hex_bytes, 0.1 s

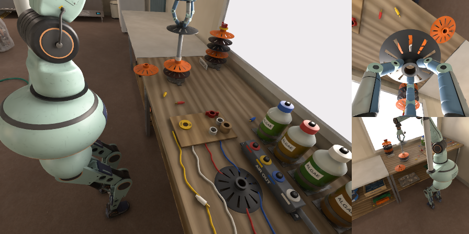R 57 214 901, 0 100 -1, -27 1 96, 33, tips 0 -24 146, 21 12 145, -21 13 145. Base. Camera 1324, 7 67 74, 99 -10 0

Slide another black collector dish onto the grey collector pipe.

805816852800800800DF7800800800800800800800800800800800800
